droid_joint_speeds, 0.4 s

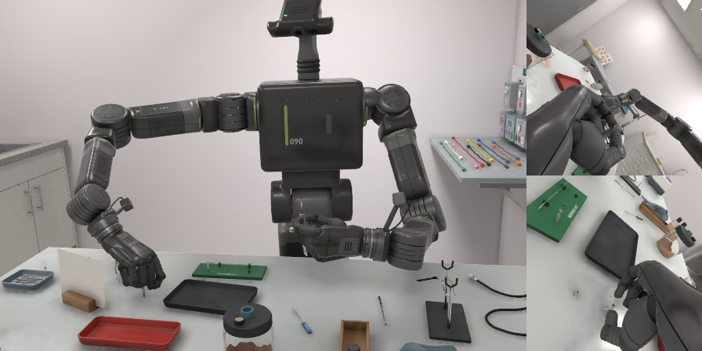R joints 89 72 -115 83 137 -50 -86, 434 -391 17, 5 3 -100, 34 94 4, 10, tips 18 29 106, 18 65 107, 6 44 74, -9 40 66, -21 39 59. L joints 33 10 -27 74 118 -72 14, 434 -50 173, -67 -72 18, -73 68 0, 0, tips 18 -35 106, 19 -55 108, 7 -45 63, -10 -43 56, -22 -42 51. Torso joints 370. Base. Camera 1378 -68 502, -97 -5 -24, -4 100 -4

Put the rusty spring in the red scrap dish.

[0.33, 0.07, 0.09, 0.38, -0.34, -0.11, 0.61, 0.90, 0.000, 0.000, 0.000, 0.000, 0.000, 0.000, 0.000, 0.000, 0.000, 0.000, 0.000, 0.000, 0.000, 0.000, 0.000, 0.00, 0.00, 0.00, 0.00, 0.00, 0.00, 0.00, 1.00, 0.000, 0.000, 0.000, 0.000, 0.000, 0.000, 0.000, 0.000, 0.000, 0.000, 0.000, 0.000, 0.000, 0.000, 0.000, 0.000, 0.000, 0.000, 0.000]
